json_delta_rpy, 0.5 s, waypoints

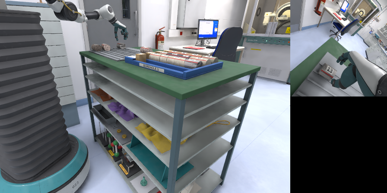R 691 -218 971, 7 -3 -100, 93 -37 8, 58, tips 15 10 124, 24 83 125, 6 83 125, -10 41 66, -22 39 60. Base. Camera -408 -1000 1060, 81 42 -41, 46 -89 1

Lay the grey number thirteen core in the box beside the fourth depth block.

{"arm": {"position": {"x": 5.0, "y": 13.6, "z": -0.4}, "rotation": {"roll": -0.4, "pitch": -0.5, "yaw": -1.3}, "grip": 0.61, "thumb": {"thumb_x": 0.1, "thumb_y": 0.1, "thumb_z": 0.0}, "middle": {"middle_x": 0.0, "middle_y": 0.1, "middle_z": 0.0}, "little": {"little_x": 0.7, "little_y": 0.0, "little_z": -0.6}}, "base": {"forward": 0.2, "left": 0.0, "turn_left": 0.0}}
